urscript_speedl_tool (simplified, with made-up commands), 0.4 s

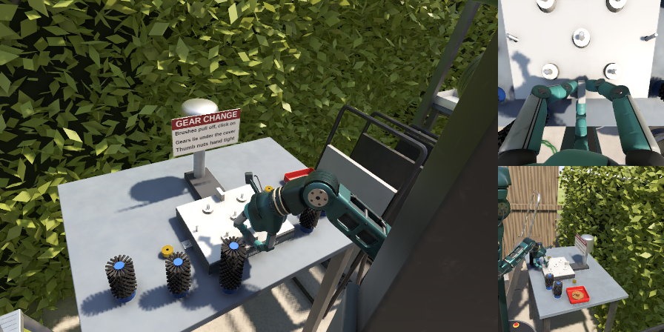R 64 561 519, -18 94 30, 98 17 5, 23, tips 0 -14 152, 14 8 153, -25 14 151. Base. Camera 624, 6 57 82, 100 -10 0

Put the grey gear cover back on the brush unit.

speedl(in_tool([0.000, 0.000, 0.000, 0.00, 0.00, 0.00]), a=5)
rq_move(164)
set_thumb([0.000, -0.050, 0.002])
set_index([0.039, 0.024, 0.000])
set_middle([-0.035, 0.021, 0.004])
set_base([0.000, 0.000, 0.000])
